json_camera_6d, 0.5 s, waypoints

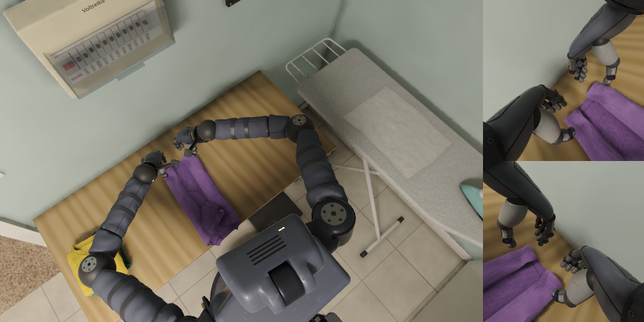R -219 -42 1302, -4 51 86, -86 -45 23, 46, tips 15 16 124, 21 78 125, 4 77 125, -12 78 122, -27 80 109. L -301 28 1271, 15 39 91, 29 86 -42, 46, tips 15 -16 124, 21 -78 126, 4 -78 125, -13 -78 122, -27 -80 109. Base. Camera 1266, 0 -38 -92
{"right": {"position": [-0.219, -0.042, 1.302], "rotation": [-0.503, 0.733, -0.458, -0.863, -0.449, 0.229], "gripper": 0.046, "thumb": [0.015, 0.016, 0.124], "index": [0.021, 0.078, 0.125], "middle": [0.004, 0.077, 0.125], "ring": [-0.012, 0.078, 0.122], "little": [-0.027, 0.080, 0.109]}, "left": {"position": [-0.301, 0.028, 1.271], "rotation": [0.945, -0.327, -0.012, 0.292, 0.859, -0.420], "gripper": 0.046, "thumb": [0.015, -0.016, 0.124], "index": [0.021, -0.078, 0.126], "middle": [0.004, -0.078, 0.125], "ring": [-0.013, -0.078, 0.122], "little": [-0.027, -0.080, 0.109]}, "base": [0.000, 0.000, 0.000]}

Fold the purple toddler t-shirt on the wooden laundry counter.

{"right": {"position": [-0.220, -0.035, 1.333], "rotation": [-0.571, 0.694, -0.439, -0.820, -0.508, 0.264], "gripper": 0.046, "thumb": [0.015, 0.016, 0.124], "index": [0.021, 0.078, 0.125], "middle": [0.004, 0.078, 0.126], "ring": [-0.012, 0.078, 0.122], "little": [-0.027, 0.080, 0.109]}, "left": {"position": [-0.309, 0.023, 1.307], "rotation": [0.952, -0.305, -0.021, 0.269, 0.869, -0.415], "gripper": 0.047, "thumb": [0.015, -0.016, 0.125], "index": [0.021, -0.078, 0.125], "middle": [0.004, -0.078, 0.124], "ring": [-0.013, -0.078, 0.121], "little": [-0.027, -0.080, 0.110]}, "base": [0.000, 0.000, 0.000]}
